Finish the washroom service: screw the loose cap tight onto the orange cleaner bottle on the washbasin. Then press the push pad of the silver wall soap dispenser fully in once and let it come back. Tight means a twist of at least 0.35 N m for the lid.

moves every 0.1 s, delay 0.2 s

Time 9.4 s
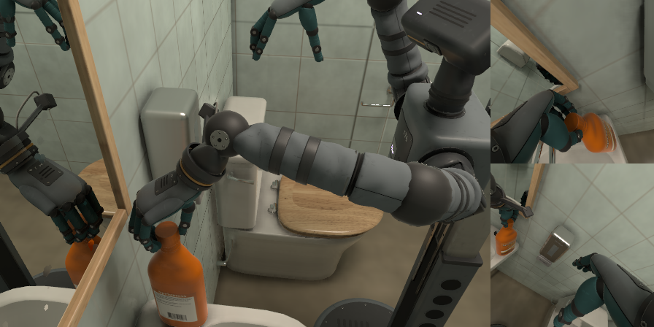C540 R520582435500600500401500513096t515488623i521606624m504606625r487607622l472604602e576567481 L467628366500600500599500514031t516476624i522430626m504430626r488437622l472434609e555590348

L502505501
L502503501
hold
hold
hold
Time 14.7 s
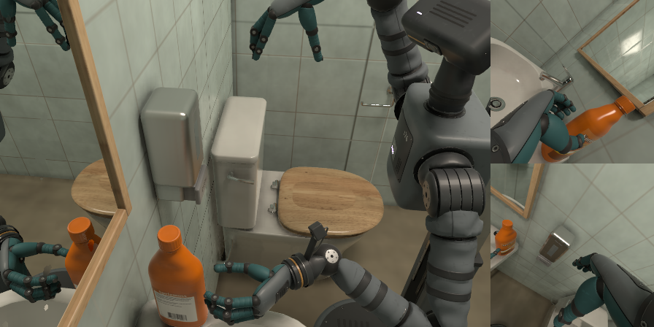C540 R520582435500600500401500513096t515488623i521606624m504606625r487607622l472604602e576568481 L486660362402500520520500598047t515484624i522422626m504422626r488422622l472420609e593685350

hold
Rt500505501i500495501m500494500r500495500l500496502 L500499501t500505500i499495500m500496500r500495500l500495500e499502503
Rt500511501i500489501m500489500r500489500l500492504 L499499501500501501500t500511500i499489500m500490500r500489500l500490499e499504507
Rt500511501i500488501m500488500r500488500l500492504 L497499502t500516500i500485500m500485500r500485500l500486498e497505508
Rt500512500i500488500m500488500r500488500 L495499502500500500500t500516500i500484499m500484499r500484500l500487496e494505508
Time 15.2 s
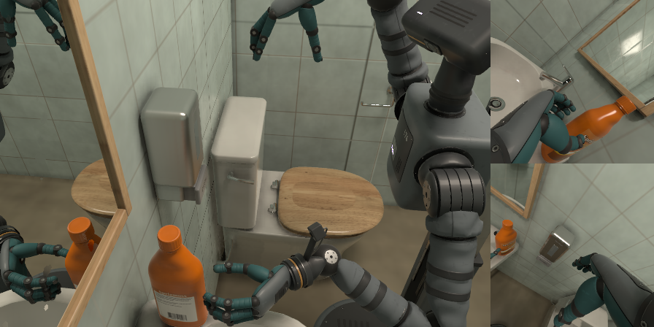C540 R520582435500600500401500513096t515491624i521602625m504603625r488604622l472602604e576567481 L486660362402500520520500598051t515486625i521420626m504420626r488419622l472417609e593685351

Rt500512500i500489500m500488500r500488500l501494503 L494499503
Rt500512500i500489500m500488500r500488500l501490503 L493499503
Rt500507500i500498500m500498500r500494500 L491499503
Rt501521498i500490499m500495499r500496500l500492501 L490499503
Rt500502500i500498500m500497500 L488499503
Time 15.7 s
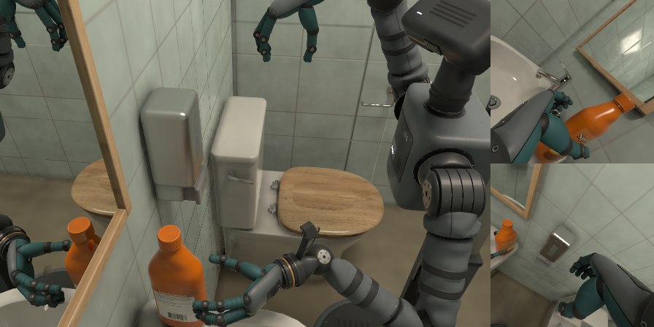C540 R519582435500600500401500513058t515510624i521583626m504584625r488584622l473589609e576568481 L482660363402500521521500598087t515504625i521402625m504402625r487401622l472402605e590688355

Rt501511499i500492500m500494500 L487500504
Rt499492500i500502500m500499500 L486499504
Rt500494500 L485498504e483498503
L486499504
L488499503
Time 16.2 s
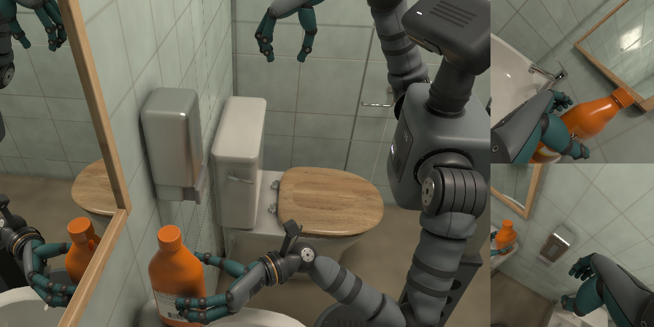C540 R519582435500600500401500513043t516520624i521577625m504580625r488582622l473583609e576568481 L474660364402500521521500598088t515504625i521402625m504402625r487401622l472402605e583688358

L491499503
L495499503
hold
L501499501
hold
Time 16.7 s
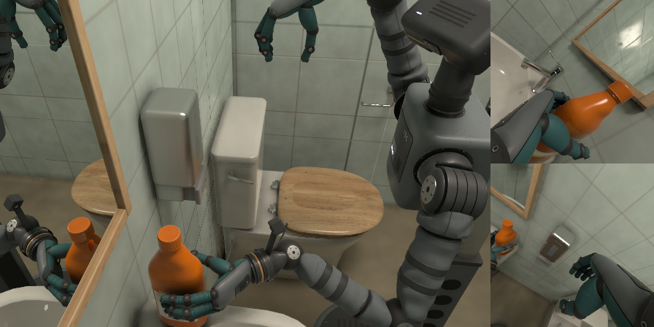C540 R519582435500600500401500513052t515513624i521580625m504581625r488582622l473583609e576567481 L468660366402500521521500598088t515504625i521402625m504402625r487401622l472402605e577688360

hold
hold
hold
R503500502
R503500503
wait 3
Lt500496500i500506500m500506500r500504500l500499500
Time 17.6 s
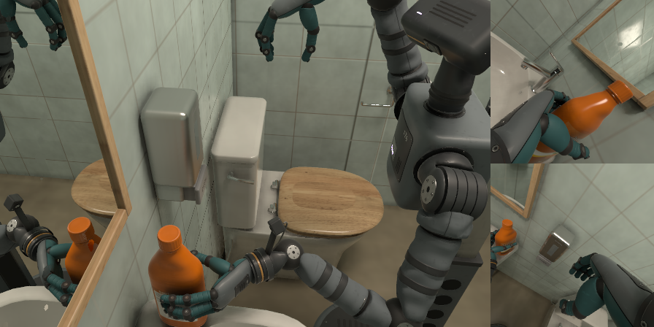C540 R520582435500600500401500513052t515513624i521580625m504581625r488582622l473583609e576567482 L468660366402500521521500598088t515504625i521402625m504402625r487401622l472402605e577688360

hold
Lt500496500i500506500r500504500
Lt499496499i500506500m500505500r500504500l501503501
Lt499496499i500507500m500505500r500504500
Lt500495500i500506500m500505500r500504500l500502501
Lt500494500i500506500m500505500r500504500l500502501
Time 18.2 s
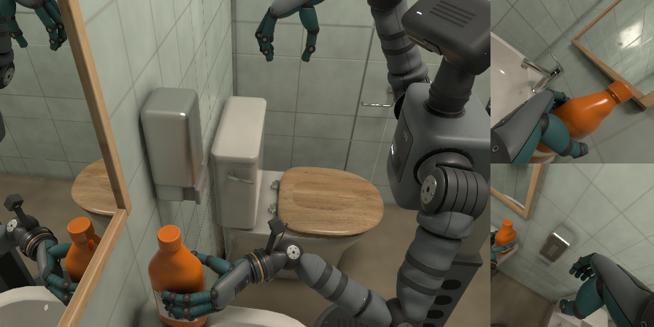C540 R520582435500600500401500513052t515513624i521580625m504581625r488582622l473583609e576567482 L468660365402500521521500598073t515498624i521411625m504409625r488407622l472403606e577688360

Lt500493500i500506500m500505500r500504500l500506503
Lt500495500i500506500m500505500r500505500l500502501
Lt500495500i500500501m500505500r500505500l500502501
Lt500499500i500499500m500505500r500505500l500506501
Lt501483499i500509500m500503500r500508500l500512502
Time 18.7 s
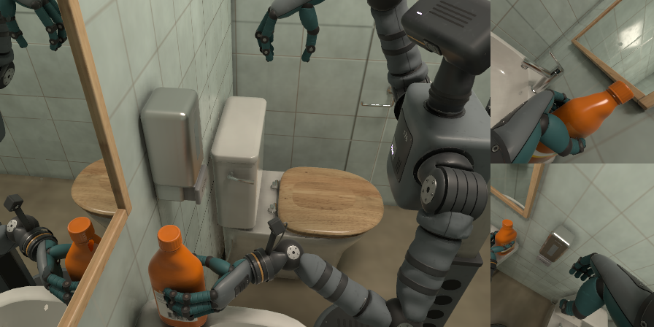C540 R520582435500600500401500513052t515513624i521580625m504581625r488582622l473583609e576567482 L468660365402500521521500598059t515491624i521417625m504417625r488414622l472407608e577688360

Lt502466493i500520497m500508498l500512501
Lt504453486i499526495m500513497r500506499
Lr500507499
Lt504453485i499527494m500515497
L502496502500501500500
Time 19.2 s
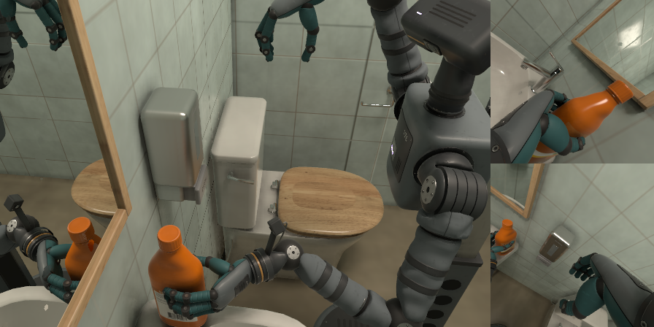C540 R520582435500600500401500513052t515513624i521580625m504581625r488582622l473583609e576567482 L468660365402500521521500598054t515487624i521418625m504418625r487417622l472418609e577688360

L504491503500502500500m501515497
L511487509501504500500r501507499
L522485517500507501500e511497488
L531486524500511501500
L535490527500513501500
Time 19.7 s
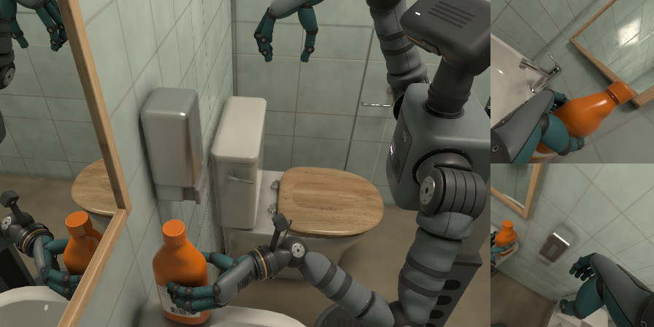C540 R519582435500600500401500513052t515513624i521580625m504581625r488582622l473583609e577567482 L471658368403500526526500597054t513487624i520419625m503418625r487417622l472418609e578687358

L536492528500514501500
R501500501 L535495529500514501500e525493486
L532498531500514501500e524493487
L529505532500515501500e524494492
R502507502500499500500 L525512533500515501500e523497496
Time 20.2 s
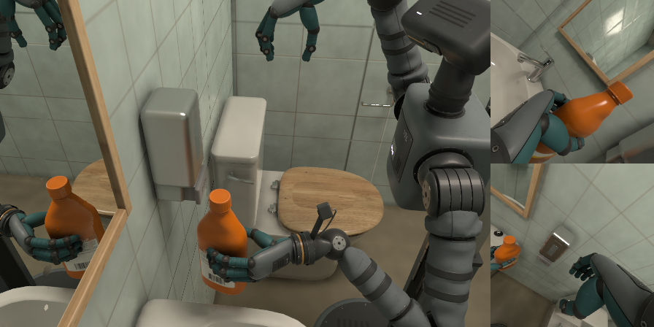C540 R520582435500600500401500513052t515513624i521580625m504581625r488582622l473583609e577567482 L490655384413500549549500587054t513488624i520419625m503418625r487418622l472418609e592685350

R503518503500497500500 L521519533500514500500e520499501
R504530505500495500500 L517523534500514500500t507453484e518501505
R504540506500494500500 L516525534500514500500
R505545507499493500500 L516526533500514500500e517506515
R506546506499492500500 L515525533500514501500
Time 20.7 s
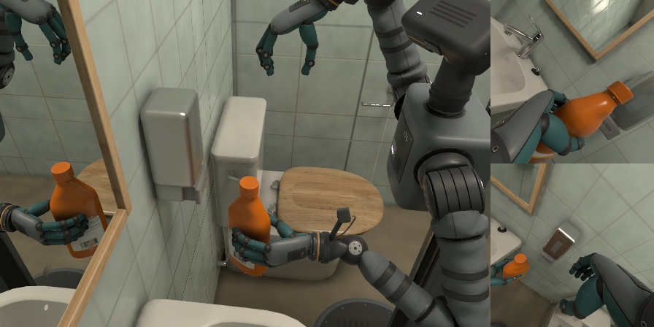C540 R521592436500600500400500507052t515513624i521580625m504581625r488582622l473583609e576568488 L502665403429500571571500571054t514487624i520419625m503418625r487418622l472419609e605684350

R506546506500493500500 L516525533500514501500
R505546505500493500500e494511520 L516524533500515500500
R505546505500492500500 L517522534500515500500
R505546506500492500500 L520518535500514500500
R505546506500493500500 L522513535500514500500
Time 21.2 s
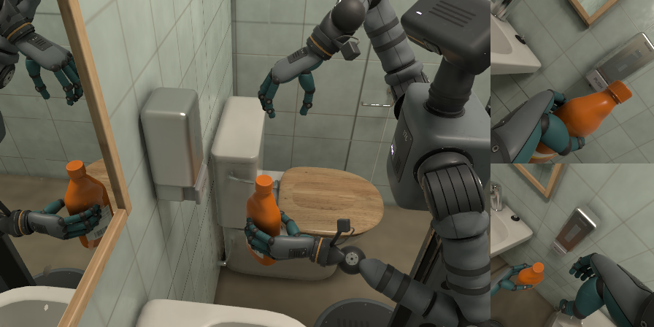C540 R522616439500600500400500494052t515513624i521580625m504581625r488582622l473583609e573574503 L510679420448500586586500552054t515487624i520419625m503418625r487418622l472419609e612687358

R505545506500493500500 L524508535499514500500
R505539504500494500500e492512509 L521503529500512500500
R504529503500495500500e495508505 L516501521500508500500
R503517502 L510500512500505500500
hold
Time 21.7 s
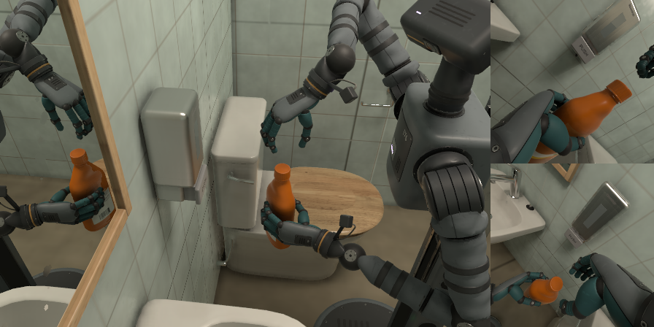C540 R524641442500600500402500480052t515513624i521580625m504581625r488582622l473583609e568582511 L522686439472500596596500528054t515487624i520419625m503418625r487418622l472419609e612688360

hold
hold
R501500500
R501501500
R501508500
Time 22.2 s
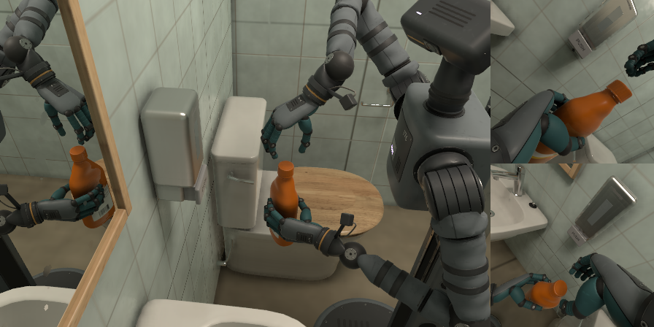C540 R525645442500600500402500478052t515513624i521580625m504581625r488582622l473583609e568583511 L525687442476500597597500524054t515487624i520419625m503418625r487418621l472419609e611688359

R501516499501500500500
R500522499
R500524498501499500500
R501521498501499500500
R501515499
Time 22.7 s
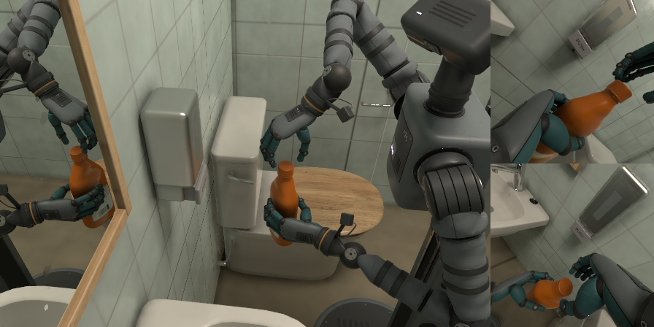C540 R524653442500600501402501478052t515513624i521580625m504581625r488582622l473583609e565585510 L524687442476500597597500524054t515487624i520419625m503418625r487418621l472419609e611688359

R502508500
hold
hold
hold
hold
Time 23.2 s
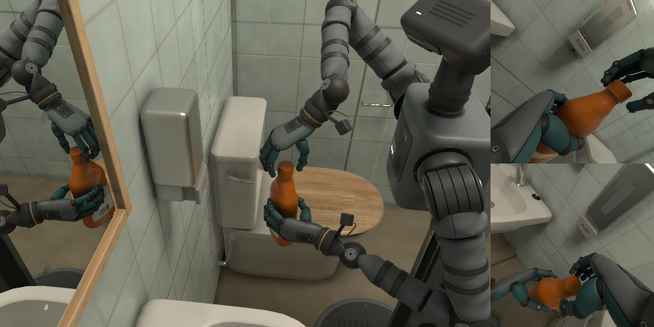C540 R524659441501600502403501477052t515513624i521580625m504581625r488582622l473583609e561587508 L524687442476500597597500524054t515487624i520419625m503418625r487418621l472419609e611688359

hold
R500499500 Lt504453484i501527495l500502500
hold
hold
hold
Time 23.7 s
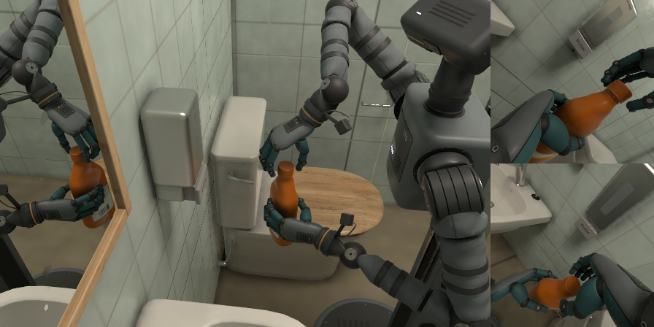C540 R524659441500600502403501478052t515513624i521580625m504581625r488582622l473583609e561587508 L524687442476500597597500524054t514487624i521419625m504418625r487418621l472419609e611688359

Rt500505500i500495500m500496500r500495500l500496500
hold
Rt500505500i500495500m500495500r500495500l500496500 Li500526495l499504500
Rt500504500i500495500m500496500r500495500l500496500
Rt500503500m500496500r500495500l500496500
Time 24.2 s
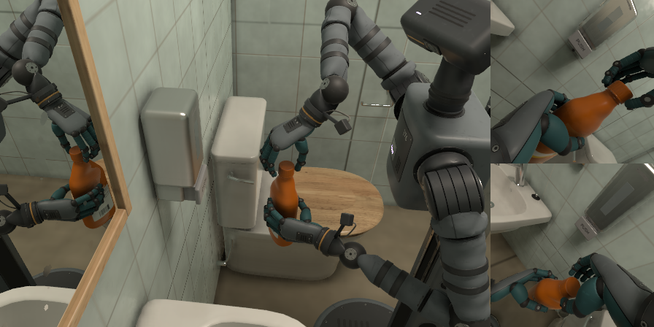C540 R524659441501600502403501477046t515516624i521577625m504578625r488578622l472580609e561587508 L524687442476500597597500524054t514487624i521419625m504418625r487418621l472419609e611688359

Rt500503500i500496500m500496500r500495500l500496500
Rt500499500i500496500m500496500r500495500l500496500 Lt505453484l500505501
Ri500496500m500496500r500495500l500496500
Ri500496500m500496500r500495500l500495500
Ri500501500m500496500r500495500l500495500 Ll501503500
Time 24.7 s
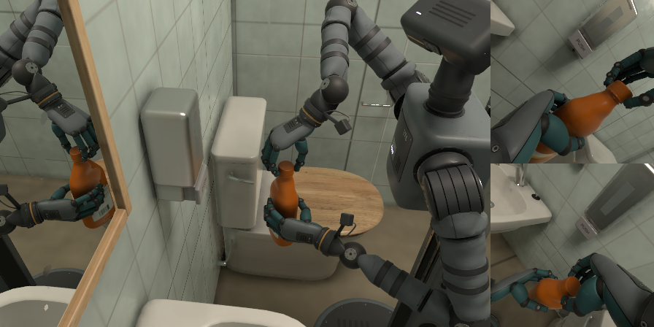C540 R524659441501600502403501477037t515519624i521570625m504571625r488570622l472574609e561587508 L524687442476500597597499524054t514487624i521419625m504418625r487418621l471419609e611688359

Ri500501500m500496500r500495500l500495500
Rm500496500r500495500l500495500
Rt501516497i500491498m500497499r500499500l500497500
Rt502528493i499485496m500495498
R502500500t501523495i500489497m500496498
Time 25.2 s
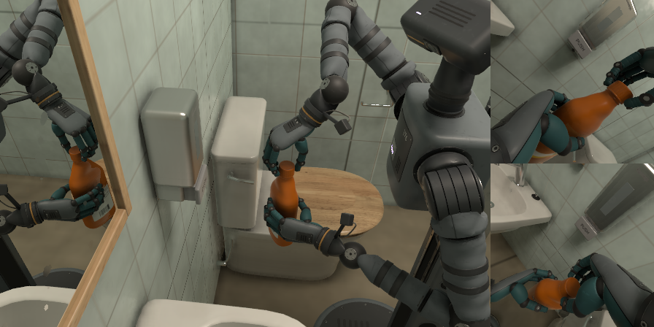C540 R524659441500600502403501477036t515517624i521570625m504567625r488562622l472566609e561587508 L525687442476500597597500524054t514488624i521419625m504418625r487418621l472419609e611688359

R502501500t501524494i499487497m500493497
R502502500501512500500t502528492i499484496m501491497
R502501500501533500500t503530491i499483495e494485464
R501500499500546501500t504534488i499481493m501489496 L502497500500500501500
R501500499501550502500t505538485i499478492m500488495
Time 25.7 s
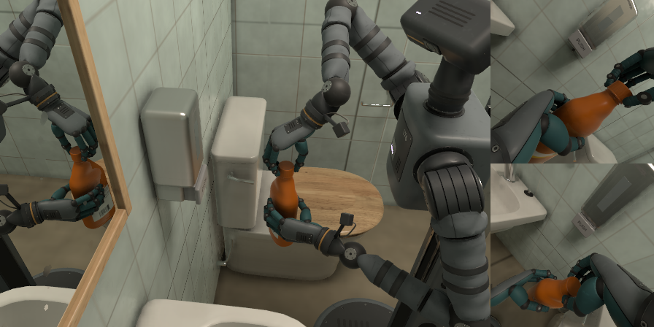C540 R524659441501600502400501492031t514522624i521568625m504568625r488563622l472565609e560586506 L524687442476500597597499524054t514487624i521419625m504418625r487418621l472419609e611688359

R501501499501551501500t506542482i499476491m500486494e494496449 Lt506453484r500506500l500504500
R500500500500551501500t506541483e491505456
R500500501500551502500e479522471 L501497501
R501500501500551501500e470538482
R501501501500551501500e470546489
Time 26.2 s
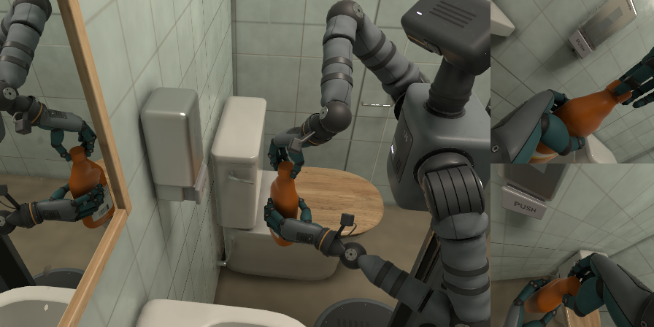C540 R524659441501600502429499571030t514523624i521568625m503568625r488563622l472565609e557582480 L525687441476500597597500524054t515487624i521419625m504418625r487418622l472420609e611688359

R501501502500550501500e479538488
R502501502500550501500e492518485
R502501501500551501500e499505485
R502500501500551501500e499504490
R501500502500550502500
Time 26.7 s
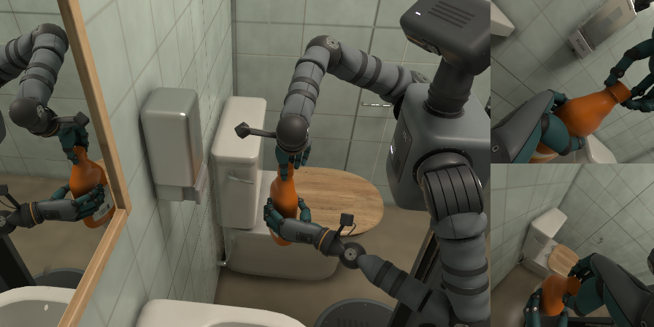C540 R524659441501600503528497596030t514523624i521568625m503568625r488563622l472565609e546599472 L524687442476500597597500524054t515487624i521418625m504418625r487418622l472420609e611688359

R501500502500550502500
R501501502500551502500e489521522
R502500502500550502500e489523531
R502500502500550501500
R502500501500551502500 Lt504453484i500527495r501507499l501504501
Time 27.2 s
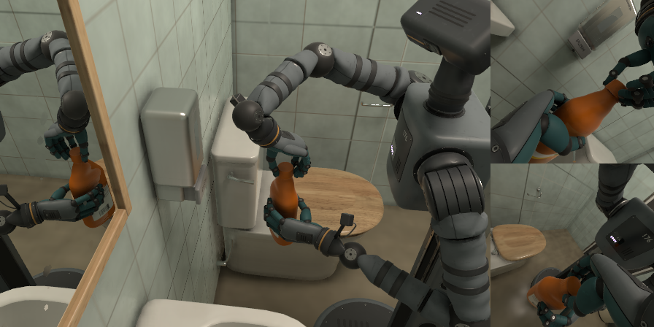C540 R524659441501600503595498530030t514523624i521568625m503568625r488563622l472565609e543604475 L524687441476500597597500524054t516487624i521418625m504418625r487418622l472420609e611688359

R502500501500551502500
R502500502500550502500
R502500502501551502500 Ll501502500
R502500501501551502500
R502500500500551502500
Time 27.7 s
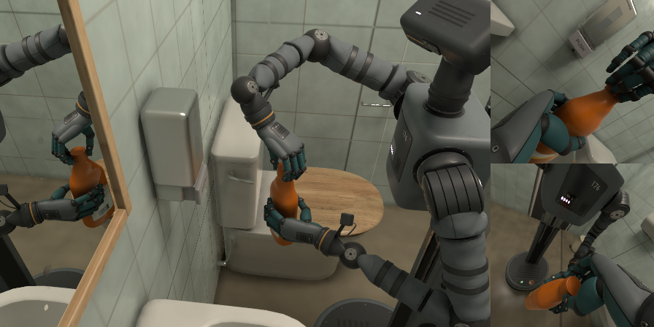C540 R524659442501600502584500446030t514523624i521568625m503568625r488563622l472565609e545605497 L525687442476500597597500524054t516487625i521418625m504418625r487418622l472420610e611688359

R502500500500551502500
R501500500501551502500t511540483
R501500500500539502500 Lt502454484i500528494
R501499500500519502500t519540484m501482494
Rt522540483m501482493
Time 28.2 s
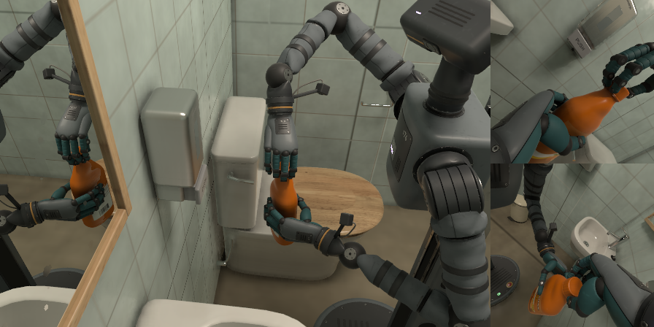C540 R525659442502600502495503400029t504524623i522566625m504570625r488563622l472565609e560594514 L525687442477499597597500523054t516486624i521417626m503418625r487418622l472419609e610688359

hold
Rt524541483
Rt514522495i498489497m499491497
Rt499500500i499500500m499500500
Rt499499500i500501500m500501500r500501500l500501500
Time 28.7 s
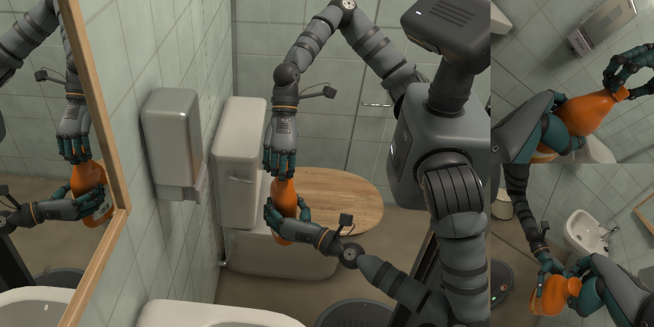C540 R525659441501600502487502401029t504524623i523566625m505570625r488563622l472565609e563590514 L525687442478499597597500522054t516486624i521418626m503418625r487418622l472419609e610688358

Rt500499500i500502500m500502500r500502500l500502500
R500500500500501500500t501499500i500502500m500502500r500503500l500503500
Rt501498500i500502500m500503500r500504500l500504500
Rt505492500i499509500m500508500r500512500l500513500
Rt508491501i499514500m500510500r500515500l501513500
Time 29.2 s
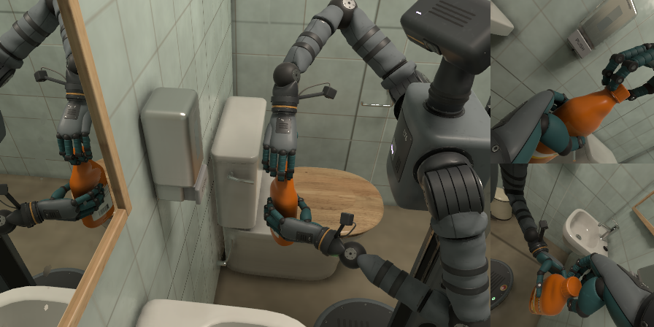C540 R524659441501600502486502401035t503521623i523569625m505573625r488566622l472568609e563590514 L525687442476500597597500524054t515487624i521418626m503418625r487418622l472419609e610688359

Rt509494501i498513500m499506500l501511500
Rt507498501i499504500m499501500
Ri499499500r500501500
Rt503500501i500497500
R502492500m500499500
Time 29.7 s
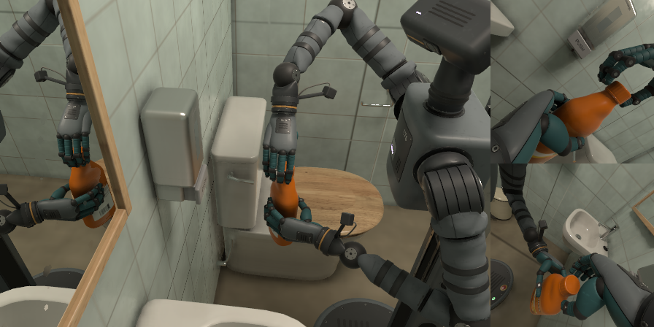C540 R524659442501600502486502401054t513513624i521583625m504581625r488581622l473583610e563590514 L525687442476500597597500524054t514487624i521418625m504418625r487418622l472419609e611688359

R502478500
R499471499499500503500t500501500
R495474496497500507500
R492482495495499511500 L497498495500498500500
R491491495493499514500 L491496485500494500500
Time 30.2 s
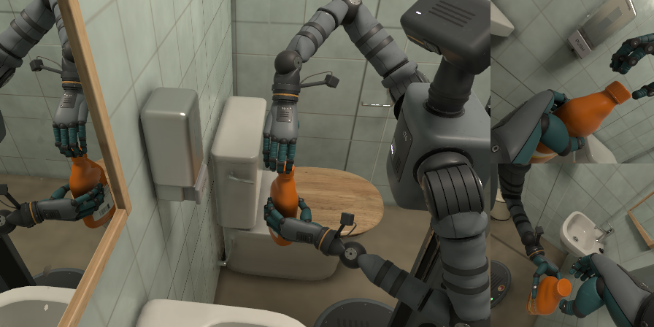C540 R524650441498600501486500401052t515513625i521580625m504580625r488581622l473583610e565588514 L525687442476500597597500524054t514487624i521418625m504418625r487418622l472419609e611688359

R491498495492499516500 L484494474500490500500
R491502494492498517500 L479491466499487500500
R490503494492498517500 L478485462499485501500
R489504494492499516500 L480478462500485501500e496497492
R489504494492499516500 L483473463500485500500e492496486
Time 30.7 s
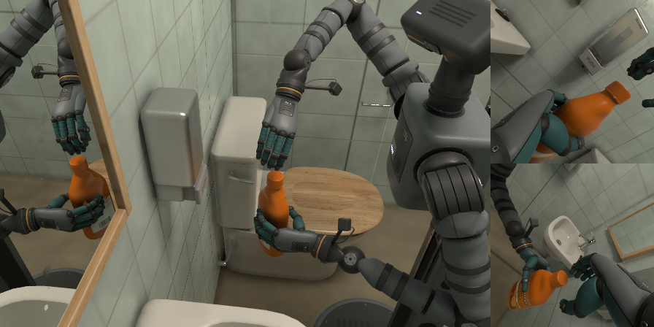C540 R517647437470594487491483402052t515513625i521580625m504580625r488581622l473583610e569588519 L515684429460501592592500540054t514487624i521419625m504418625r487418622l472419609e613687359

R489505494492499517500 L484468463500484501500e489496486
R489505494491499517500 L485467464500484501500
R490504493492498517500 L486467465499485501500
R489505493492498517500 L485467465499485500500
R489505493492499517500 L485467465500484501500e477499491
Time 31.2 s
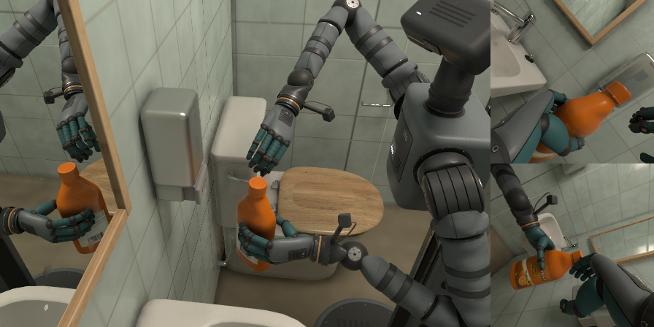C540 R508649433442577472501467406052t515513625i521580625m504580625r488581622l473583610e567592521 L504669407435501576576501565054t514487624i521419625m504418625r487417622l472419609e610685353

R489505494491499516500e484528505 L482470466500484501500e474501495
R489504494491498517500e484543511 L478476465499484501500e471503500
R487505495492499517500e485545509 L472485466499484501500e469505506
R488505494492499517500e486540502 L467494468500484501500e468507511
R488505494491499517500e487535497 L465499469500484501500e467507515
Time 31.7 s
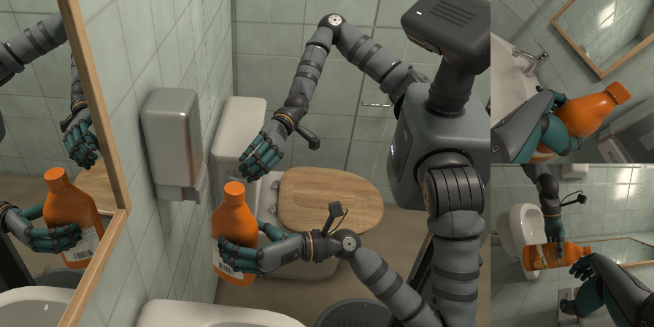C540 R500651429423550461516455412052t515513625i521580625m504580625r488581622l473583610e560604522 L492655387415501553553502585054t514487624i521419625m504418625r487418622l472419609e598685350

R488506493491498516500e487531492 L464501470499485500500t506453484i499527495m501515496l500504501e467505516
R488505493492498516500 L467502473499486500500e469503516
R489505493492499517500 L473504478499488501500e474502516
R491504494493499515500 L482507486499491501500l500502500e482503514
R494503496494499511500 L492508494500495500500
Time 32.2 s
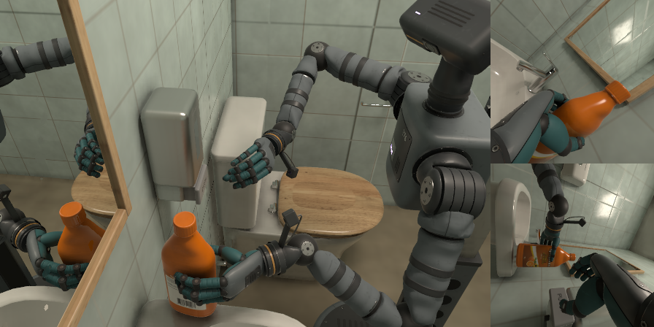C540 R492653425413517454533450420052t515513625i521580625m504580625r488581622l473583610e553622520 L472656369404501527527502596054t514487624i520418625m504418625r487418622l472419610e581687357

R497502498496499507500 L500506500
R500500500 L502501502
L502500501
hold
hold
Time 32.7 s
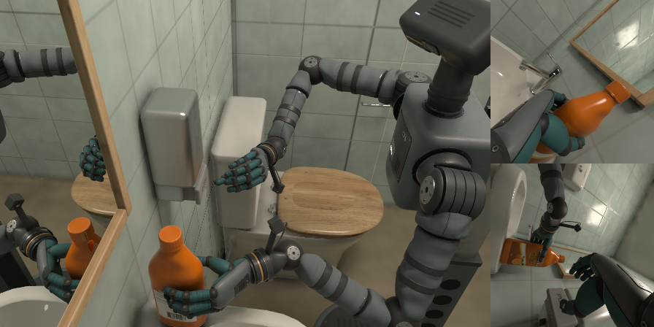C540 R489654423412500452542450424052t515513625i521580625m504580625r488581622l473583610e549630515 L468660366402500521521503598054t515487624i520418625m504418625r487418622l472419609e577688361

Rt505502500i500504500m500501500
Rt531518498i501516499m500511501r500505500l499501499
Rt551541486i503544488m500535500r499517500l497509497
Rt548561468i505552477m500556489r497540494l492521492
Rt519568456i504542475m500557477r496553480l490530485
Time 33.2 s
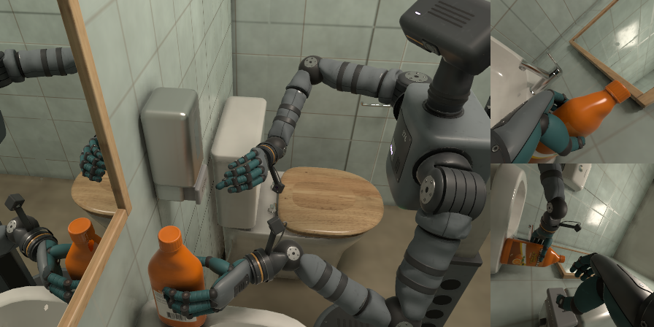C540 R488654423412500452542450424052t534522625i522591625m504587626r487583622l472583609e549630515 L468660365402501521521503598054t515487624i520418625m504418625r487418622l472419609e577688361

Rt490555461i502520484m501538477r496543477l491527482
Rt484530479i501509491l495518485
Rt491509494i499500501m500503496
Rt498493506i494479518m499479515r500493506l500501498 Lt503454484l501503500
Rt494478513i491445530m499431520r502453521l501483511
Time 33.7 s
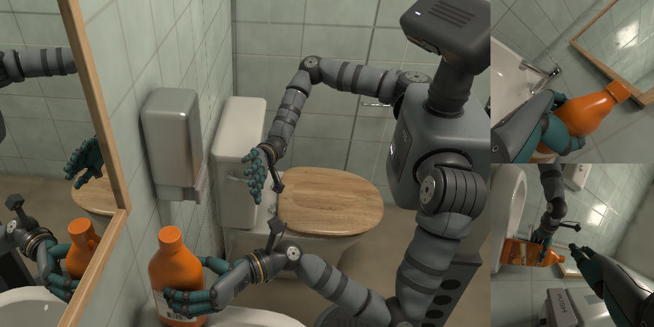C540 R488654423412500452542450424030t560602576i526642598m505653603r483642600l461619589e549630515 L468660365402501521521503598054t515487624i520418626m504418625r487418622l472419609e577688361

Rt483465512i492419523m501401489r506411502l510440512
Rt471457501i497429508m502419459r507411464l515423484
Rt471463493m502460452r504447447l513442462
Ri501485497r502485463l509476464
Rt492490496i500496499m501498491l504497484
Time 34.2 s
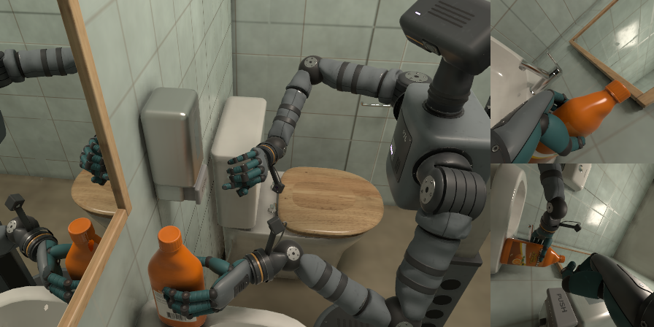C540 R488654423412500452542450424000t536562587i517557627m505547590r489545590l471548589e549630515 L468660365402501521521503598054t515487624i520418626m504418625r487418622l472419609e577688361

Ri500498500r500500497l501500494
Rt498498499i500497499r500500499l500500496 L502500501t501475495i500514498m500508498r500503500l500502500
Rt498498499l500500497 Lt499500500i500501500m500501500r500501500l500500501
Lt500501500i500499500m500499500r500499500l500499500
Lt500501500i500498500m500498500r500498500l500498500
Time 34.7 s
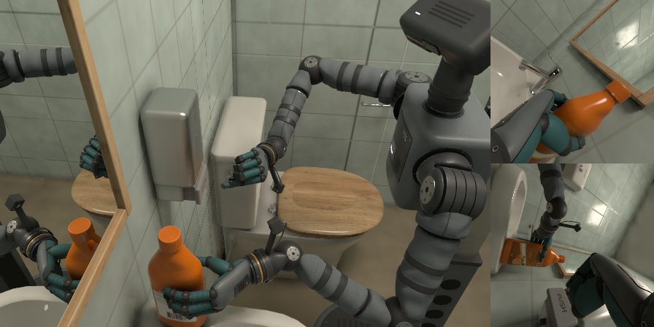C540 R488654423412500452542450424000t523545581i517548625m506543574r490540567l477539560e549630515 L468660365402500521521503598055t516488624i520418625m504418625r487418622l472419609e577688361

Lt500501500i500498500m500498500r500497500l500497500
Lt500502500i500498500m500498500r500497500l500497500
Lt500509500i500492500m500492500r500492500l500493499
Lt500511500i500485500m500486500r500488500l500490498
Lt500510500i500487500r500489500l500490497
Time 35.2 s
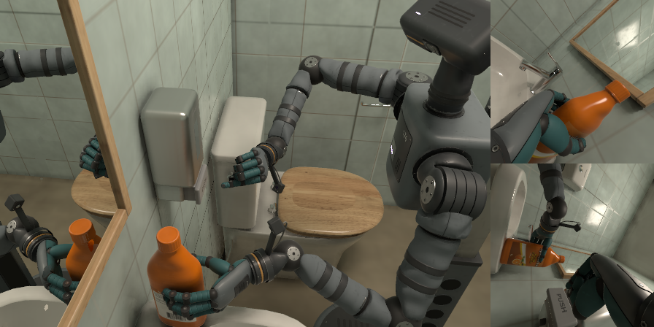C540 R489654423412500452542450424000t522544581i517547624m506543574r490540567l477539560e549630515 L468660365402501521521503598062t515491624i520414626m504414625r487414622l472415610e577688361

Li501496500m500495500r500495499l500494498
Lt500501500i501503500m500501500r500500499
L501499501i500504500m500503500
Lr500501500
hold
